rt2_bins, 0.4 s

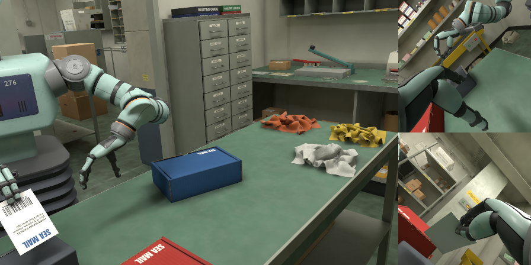R 528 -35 189, 78 24 -57, 55 17 82, 0, tips 13 34 104, 17 44 104, 3 43 106. L 460 159 146, -3 -15 -99, -24 96 -14, 81, tips 13 10 103, 17 -85 105, 3 -89 105. Base. Camera 1251 -34 510, -80 50 -32, 55 83 -7

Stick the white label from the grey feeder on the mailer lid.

0 128 126 128 128 128 128 255 128 128 128 128 128 128 128 128 128 128 127 128 128 128 128 0 128 128 128 128 128 128 128 128 128 127 132 128
